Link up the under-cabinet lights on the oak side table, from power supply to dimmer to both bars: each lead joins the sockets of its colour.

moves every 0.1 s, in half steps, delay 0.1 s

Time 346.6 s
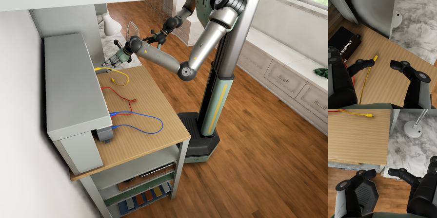C545 R482666560441576473445486582024t500478629i523602629m500520630r477603629e552624658 L432665512445578531560510580032t500526629i523400632m500476631r477397629e534630451

L482556493483540486500
L480560491486538489500
L480558491490530493500
L485550490494518497500
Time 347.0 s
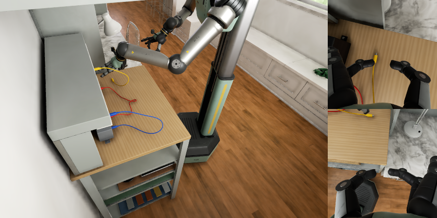C545 R482666560441576473445486582024t500478629i523602629m500520630r477603629e552624658 L428678511464586536582511556032t500526629i523400632m500476631r477397629e521622454

L490536493499508499500
L496522493
L499510496
hold
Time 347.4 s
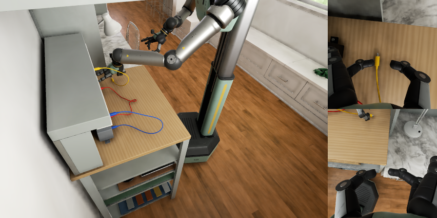C545 R482666560441576473445486582024t500478629i523602629m500520630r477603629e552623658 L425687510469588537587510549032t500526629i523400632m500476631r477397629e517620457

hold
hold
L501500499t500502500m500498500
L500504497
L500508497
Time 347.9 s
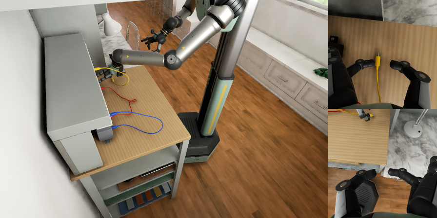C545 R482666560441576473445486582024t500478629i523602629m500520630r477603629e552624658 L425688510469588536587510549033t500526629i523400632m500475631r477397629e517620457

L500508494500502500500
L500508494
L499508496
L500508497
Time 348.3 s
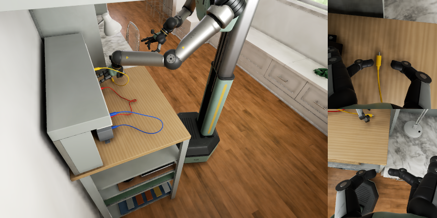C545 R482666560441576473445486582024t500478629i523602629m500520630r477603629e552624658 L424690509469588537587510548036t500527629i523400632m500474631r477397629e517619458

L500508497
L501508499
L503510500
L503510500
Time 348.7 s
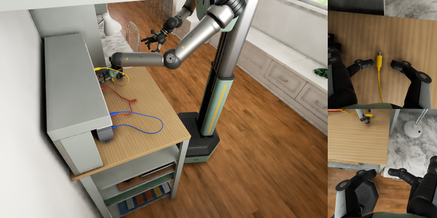C545 R482666560441576473445486582024t500478629i523602629m500520630r477603629e552624658 L424693508469588537587510548036t500528629i523400632m500474631r477397629e516619458

L501510499
L503498500
hold
L501498499
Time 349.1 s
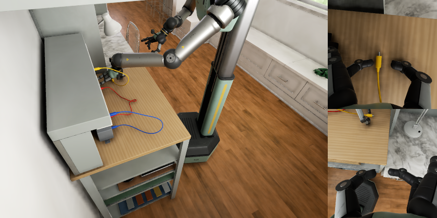C545 R483666560441576473445486582024t500478629i523602629m500520630r477603629e552624658 L424694509469588537587510548036t500528629i523400632m500474631r477397629e516620459

hold
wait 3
L501500499
L501502499
hold
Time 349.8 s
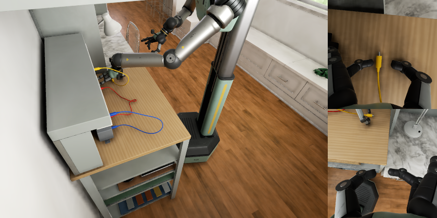C545 R483666560441576473445486582024t500478629i523602629m500520630r477603629e552624658 L424694509469588537587510548036t500528629i523400632m500474631r477397629e517620459

hold
Lt500496500i500497497m500503500
Lt500494500m500505500
Lm500505500
Li500497497m500505500
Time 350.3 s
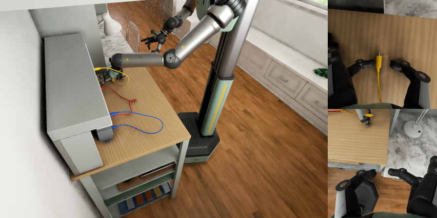C545 R483666560441576473445486582024t500478629i523602629m500520630r477603629e552624658 L424694509469588537587510548030t500524628i523401632m500477631r477397629e516620459

Lm500505500
Lm500505500
Lt500498500m500505500
Lt500497500m500505500
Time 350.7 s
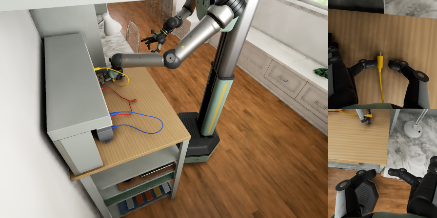C545 R483666560441576473445486582024t500478629i523602629m500520630r477603629e552624658 L424694509469588537587510548022t500522628i523401632m500482631r477397629e516620459

Lt500496500m500499500
hold
Lt500496500
Lt500496501
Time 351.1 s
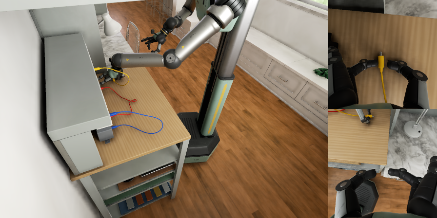C545 R483666560441576473445486582024t500478629i523602629m500520630r477603629e552624658 L424694508469588537587510548018t500519628i523401633m500483631r477397629e516620459

hold
Lt500496500
hold
Lt500497500
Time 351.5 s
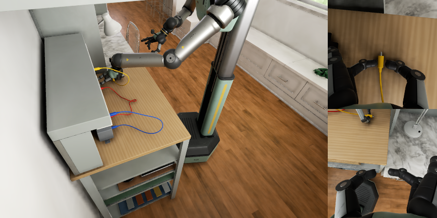C545 R483666560441576473445486582024t500478629i523602629m500520630r477603629e552624658 L424694508469588537587510548015t500515629i523401633m500482631r477397629e516620459

Lt500497500
hold
Lt500497500
hold
Lt500497500
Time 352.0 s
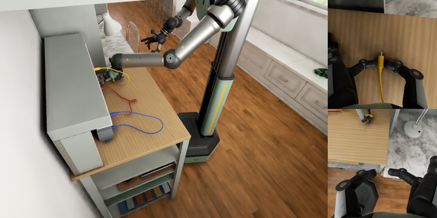C545 R482666560441576473445486582024t500478629i523602629m500520630r477603629e552624658 L424694508469588537587510548012t500511629i523401633m500482631r477397629e516620459

hold
Lt500500501
Lt500498498i500498498m500509496r500503502
Lt500494495i500501501m500516492r500506505
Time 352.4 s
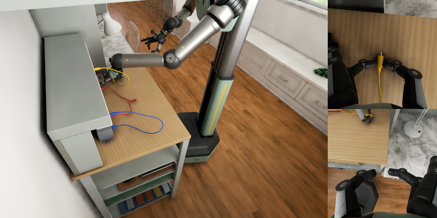C545 R482666560441576473445486582024t500478629i523602629m500520630r477603629e552624658 L424694508469588537587510548010t500509629i523401633m500482631r477397629e516620459

Li500505504m500514493r500506505
L503498500t500493495i500506504m500513494r500506505
Lt500492495i500506504r500506505
Lt500490494i500506504m500515492r500506505
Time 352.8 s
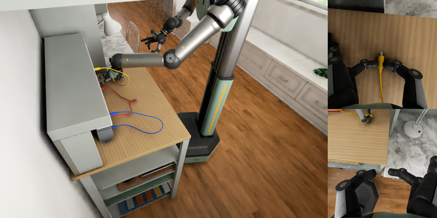C545 R482666560441576473445486582024t500478629i523602629m500520630r477603629e552624658 L424694508469588537587510548007t500510628i523406636m500485630r477403633e517620459

Lt500489492i500507504m500518489r500507505
Lt500487490i500507504m500521487
Li500486489r500491492
Lr500485487
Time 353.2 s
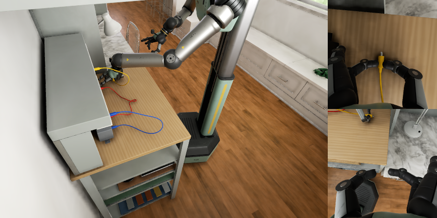C545 R483666560441576473445486582024t500478629i523602629m500520630r477603629e552624658 L424694508469588536587511548007t500509628i523414641m500485630r477405636e517620459

Li500485488r500485486
Li500493494r500493494
Lr500502502
Lr500507507
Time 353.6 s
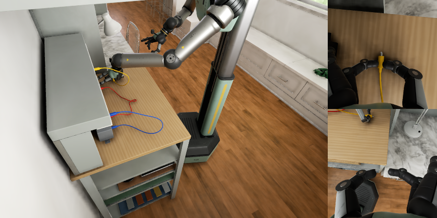C545 R482666560441576473445486582024t500478629i523602629m500520630r477603629e552624658 L424694509469588537587510548007t500509628i523398629m500485630r477392624e517620459

hold
hold
hold
hold
